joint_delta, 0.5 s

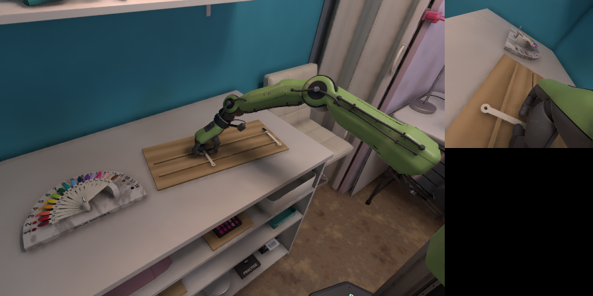R joints -51 114 53 37 114, 497 -641 12, 2 1 -100, 100 1 2, 6, tips 18 32 107, 18 63 108, 7 43 74, -10 40 66. Torso joints 553. Base. Camera 685 71 659, -26 -73 -64, -95 30 4

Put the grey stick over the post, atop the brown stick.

R498498503496498494t500505500i501494500m500500500r500500500 B500500500
